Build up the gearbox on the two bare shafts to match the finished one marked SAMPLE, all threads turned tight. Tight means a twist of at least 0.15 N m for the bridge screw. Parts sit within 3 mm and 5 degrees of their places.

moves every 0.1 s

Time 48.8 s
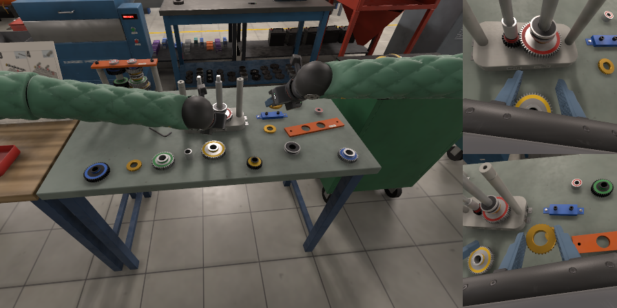C546 R534606414475571566594500535047e661542324 L485625404514570570598500480055e360553336 E494545

R461470518500503500500e463482536 L496503465499505500500e489500493
R460471519501502500500 L497502474500504500500e494498495
R458473520501502500500 L498500483e494502496
R457478519500503500500 L499500491
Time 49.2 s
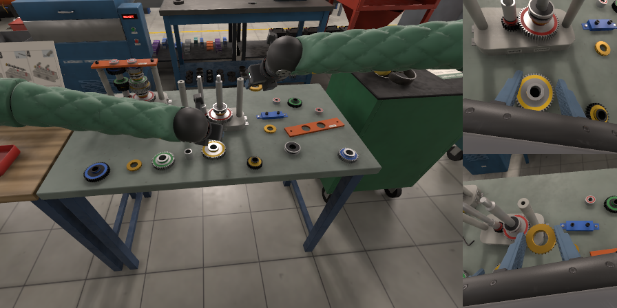C546 R516595423477571567595500532047e647534338 L484626394517571569597500475055e355553332 E494545

R455481521500503500500
R454485521 L500498499500501500500
R456489520501502500500e453496529 L499498499
R461492517501502500500e456496525
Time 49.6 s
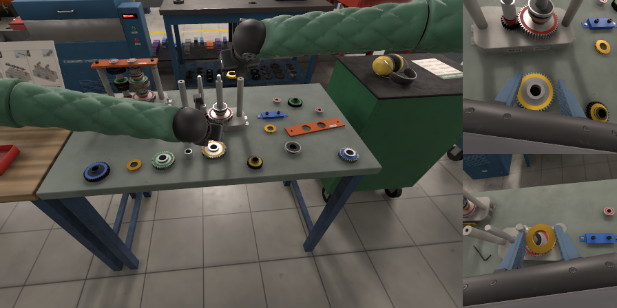C546 R498589432480571568596500528047e628529350 L484626394518571568597500474055e355553332 E494545

R467495514501502500500e461500521
R476497510
R485498506500501500500
R493498503
